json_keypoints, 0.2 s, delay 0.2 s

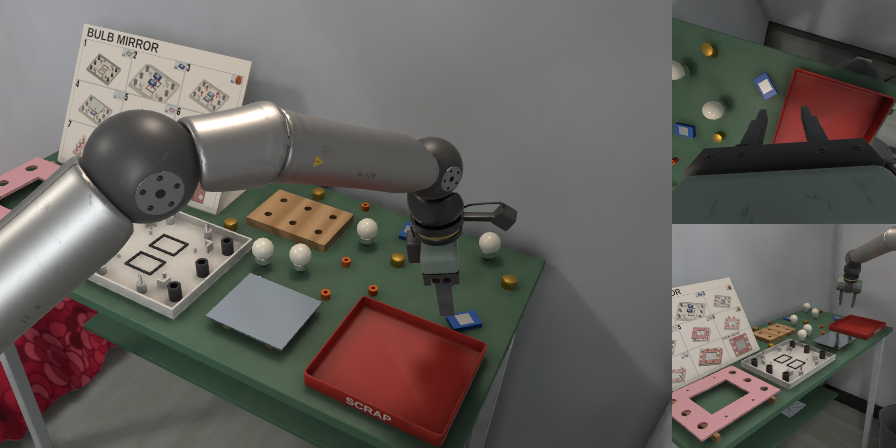R 652 -367 99, 16 -17 -97, -93 -36 -9, 48. Base. Camera -29 -535 702, 72 37 -58, 48 -88 3
{"arm": {"points": [632.4, -346.9, 216.1, 683.1, -354.9, 102.5, 620.3, -379.5, 96.4]}, "base": [0.0, 0.0, 0.000]}

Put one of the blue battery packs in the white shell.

{"arm": {"points": [683.3, -365.6, 173.4, 732.4, -366.7, 58.8, 684.4, -414.7, 58.8]}}
